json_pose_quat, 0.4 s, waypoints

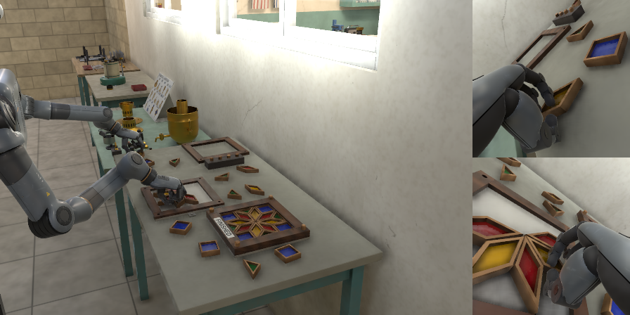R 568 -39 836, 18 -1 -98, 96 -21 17, 0, tips 17 37 107, 25 54 108, 6 45 63, -14 43 56. L 541 543 833, 20 -6 -98, -93 29 -21, 3, tips 17 -32 108, 25 -60 109, 6 -44 74, -13 -40 66. Base. Camera 242 -1384 1547, 36 86 -37, 92 -39 -2
{"right": {"position": [0.568, -0.039, 0.836], "rotation": [0.060, 0.775, 0.626, 0.065], "gripper": 0.000, "thumb": [0.017, 0.037, 0.107], "index": [0.025, 0.054, 0.108], "middle": [0.006, 0.045, 0.063], "ring": [-0.014, 0.043, 0.056]}, "left": {"position": [0.541, 0.543, 0.833], "rotation": [0.064, -0.590, 0.800, -0.083], "gripper": 0.003, "thumb": [0.017, -0.032, 0.108], "index": [0.025, -0.060, 0.109], "middle": [0.006, -0.044, 0.074], "ring": [-0.013, -0.040, 0.066]}, "base": [0.000, 0.000, 0.000]}

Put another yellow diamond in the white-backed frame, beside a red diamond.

{"right": {"position": [0.568, -0.040, 0.844], "gripper": 0.003, "thumb": [0.017, 0.033, 0.107], "index": [0.025, 0.060, 0.108], "middle": [0.006, 0.044, 0.065], "ring": [-0.013, 0.043, 0.057]}, "left": {"position": [0.541, 0.543, 0.827], "rotation": [0.064, -0.590, 0.801, -0.082], "gripper": 0.000, "thumb": [0.017, -0.039, 0.108], "index": [0.025, -0.052, 0.109], "middle": [0.006, -0.044, 0.075], "ring": [-0.013, -0.040, 0.067]}}
